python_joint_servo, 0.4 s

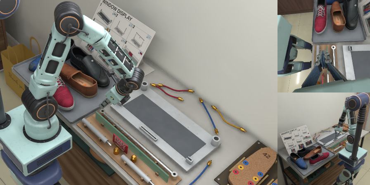R joints 8 15 -24 129 32 64 22, 314 -39 155, -8 51 -86, 97 22 4, 0. Torso joints 431. Base. Camera -500 -941 1380, 55 48 -68, 72 -69 10
arm.servo_j([0.148, 0.255, -0.423, 2.258, 0.561, 1.113, 0.385])
arm.gripper.move(0.000)
torso.move(0.431)
base.move(0.000, 0.000, 0.000)

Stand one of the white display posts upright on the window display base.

arm.servo_j([0.209, 0.299, -0.442, 2.328, 0.624, 1.073, 0.316])
arm.gripper.move(0.036)
